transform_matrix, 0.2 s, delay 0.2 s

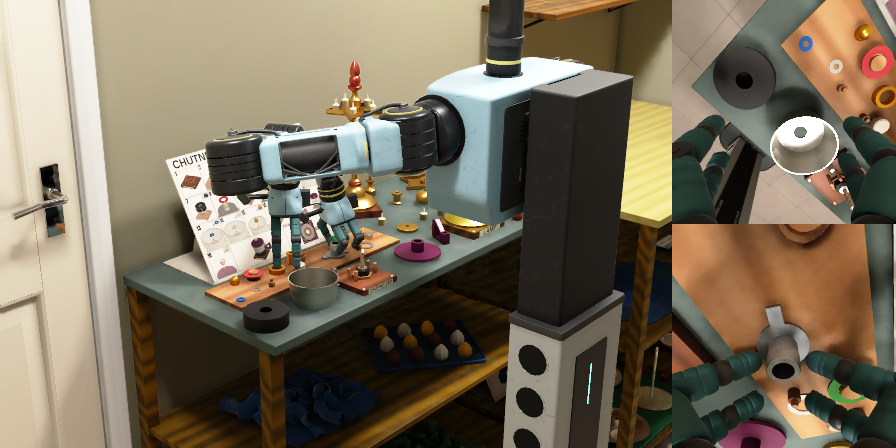R 497 -66 19, -7 -18 -98, 92 -39 0, 31, tips 19 -23 110, 19 24 109, -19 24 109, -19 -24 109. L 403 200 129, 0 0 -100, 74 -68 0, 101, tips 18 59 131, 19 -59 131, -19 -59 131, -19 59 131. Base. Camera -919 1446 887, 64 -67 -36, -73 -69 -1
right matrix: 0.378 0.923 -0.074 0.497 0.904 -0.385 -0.183 -0.066 -0.197 0.002 -0.980 0.019; gripper: 0.031; thumb: 0.019 -0.023 0.110; index: 0.019 0.024 0.109; middle: -0.019 0.024 0.109; ring: -0.019 -0.024 0.109
left matrix: 0.676 0.737 0.005 0.403 0.737 -0.676 0.000 0.200 0.004 0.003 -1.000 0.129; gripper: 0.101; thumb: 0.018 0.059 0.131; index: 0.019 -0.059 0.131; middle: -0.019 -0.059 0.131; ring: -0.019 0.059 0.131
base: 0.000 0.000 0.000

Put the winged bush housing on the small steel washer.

right matrix: 0.378 0.923 -0.074 0.497 0.905 -0.385 -0.182 -0.066 -0.197 0.002 -0.980 0.020; gripper: 0.017; thumb: 0.019 -0.017 0.109; index: 0.019 0.016 0.109; middle: -0.019 0.018 0.109; ring: -0.019 -0.017 0.109
left matrix: 0.676 0.737 0.005 0.403 0.737 -0.676 0.001 0.200 0.004 0.003 -1.000 0.129; gripper: 0.102
